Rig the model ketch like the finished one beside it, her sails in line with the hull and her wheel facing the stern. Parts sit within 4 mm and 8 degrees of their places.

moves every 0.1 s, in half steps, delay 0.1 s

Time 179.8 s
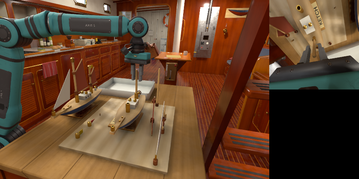C520 R503555431500600500411500546026

hold
hold
hold
hold
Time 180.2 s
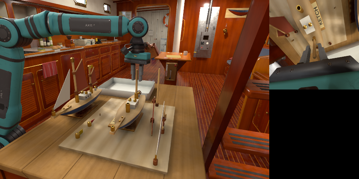C520 R503555431500600500411500546026

hold
hold
hold
hold
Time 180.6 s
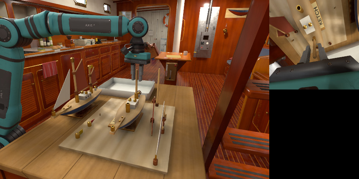C520 R503555431500600500411500546026

hold
hold
hold
R497494500
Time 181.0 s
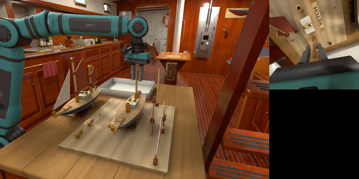C520 R503555431500600500411500546026

R497476500
R497454500
R497424497
R497406497
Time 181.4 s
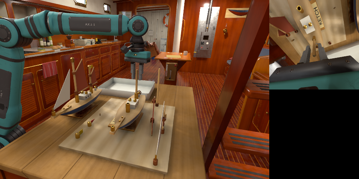C520 R503553432500600500411500546026

R498404496501500498500
R499420489501500498496
R502458463505498497500
R506498433509496495500
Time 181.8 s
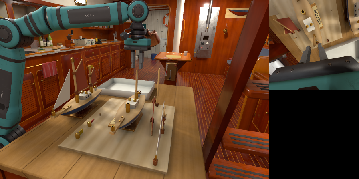C520 R503539431500600500411500546024

R512532404515494491500
R514548385518494491500
R516556376520492491500
R516558373520492491500
